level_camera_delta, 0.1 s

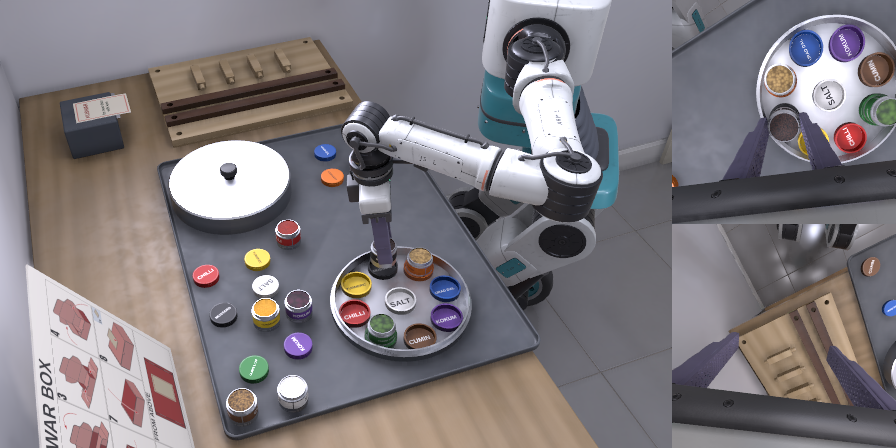R -31 730 1541, 0 100 0, -25 0 -97, 128. L 74 916 892, 14 99 0, -3 0 -100, 45. Base. Camera 983, -1 69 72, 100 1 0

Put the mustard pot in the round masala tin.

R500500500 L500514500500500500490 B500500500
